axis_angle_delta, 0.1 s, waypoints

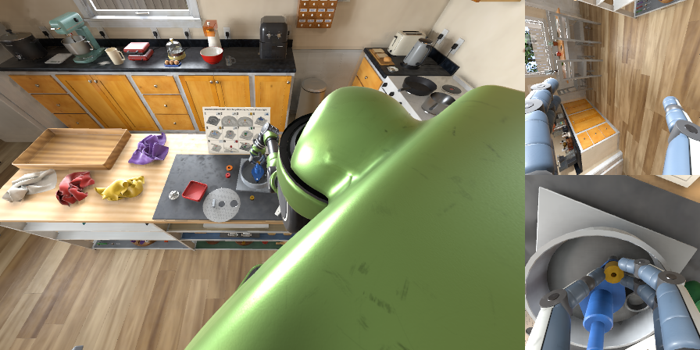R 492 -584 71, 0 -1 -100, -54 -84 1, 15, tips 0 -17 145, 12 16 146, -12 15 146. L 408 408 267, 71 41 -57, -49 -28 -82, 126, tips 0 75 145, 12 -74 147, -12 -74 147. Base. Head -54 56. Camera 75 -58 922, 33 -45 -83, -81 -59 0

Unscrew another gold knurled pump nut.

right position: 0.0 0.1 0.0; rotation: 0.03 0.01 1.00 31.8; gripper: 0.0; thumb: 0.0 0.8 -0.3; index: 0.0 -0.4 -0.1; middle: 0.0 -0.7 -0.2
left position: -0.1 0.0 0.0
base: 0.0 0.0 0.0
head: 0.9 -0.1
